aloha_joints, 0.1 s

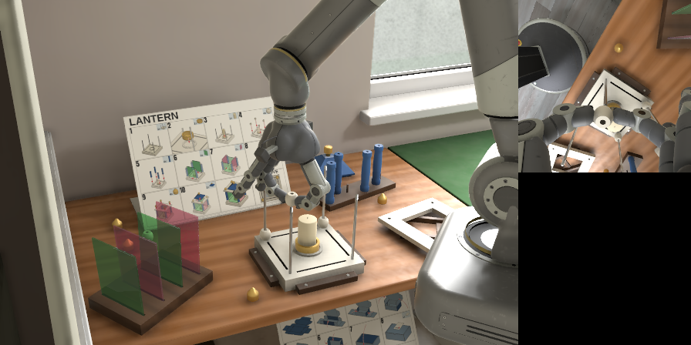R joints 4 11 -5 126 -13 52 -11, 459 -61 199, -2 0 -100, 98 -21 -2, 20, tips 0 -24 158, 30 110 169, 0 19 159, -30 100 174. Torso joints 776. Base. Camera 22 922 793, 41 -80 -44, -89 -45 -1
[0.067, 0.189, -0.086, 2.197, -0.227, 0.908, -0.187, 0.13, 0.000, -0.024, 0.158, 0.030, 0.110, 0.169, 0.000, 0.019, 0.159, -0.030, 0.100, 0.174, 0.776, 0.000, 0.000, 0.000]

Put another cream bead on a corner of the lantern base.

[0.074, 0.201, -0.086, 2.191, -0.215, 0.905, -0.203, 0.04, 0.000, -0.022, 0.157, 0.030, 0.111, 0.169, 0.000, 0.015, 0.158, -0.030, 0.100, 0.174, 0.776, 0.000, 0.000, 0.000]
